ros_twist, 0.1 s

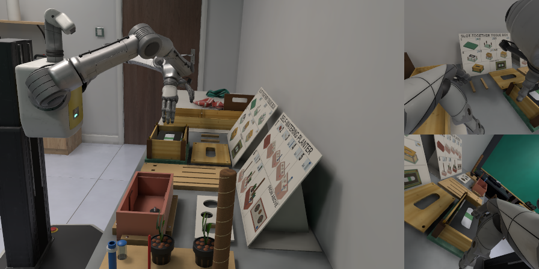R 517 81 133, 0 -10 -100, -11 -99 10, 104, tips 9 -11 133, 25 112 135, 6 113 136, -11 112 132. L 554 302 176, -6 -58 -81, -99 12 -1, 104, tips 8 13 132, 25 -114 134, 7 -114 134, -11 -116 130. Base. Camera 492 -1413 539, 11 95 -30, 99 -9 5

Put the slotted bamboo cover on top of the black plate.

right_twist: {linear: {x: 0.023, y: -0.020, z: 0.030}, angular: {x: 0.00, y: 0.00, z: 0.26}}
right_gripper: {position: 0.091}
right_thumb: {thumb_x: 0.009, thumb_y: 0.025, thumb_z: 0.000}
right_index: {index_x: 0.001, index_y: -0.038, index_z: -0.010}
right_middle: {middle_x: 0.003, middle_y: -0.027, middle_z: -0.008}
right_ring: {ring_x: 0.000, ring_y: -0.034, ring_z: 0.006}
left_twist: {linear: {x: 0.000, y: 0.000, z: 0.000}, angular: {x: 0.00, y: 0.00, z: 0.00}}
left_gripper: {position: 0.104}
left_thumb: {thumb_x: 0.000, thumb_y: 0.000, thumb_z: 0.000}
left_index: {index_x: 0.000, index_y: 0.000, index_z: 0.000}
left_middle: {middle_x: 0.000, middle_y: 0.000, middle_z: 0.000}
left_ring: {ring_x: 0.000, ring_y: 0.000, ring_z: 0.000}
cmd_vel: {linear: {x: 0.000, y: 0.000}, angular: {z: 0.00}}
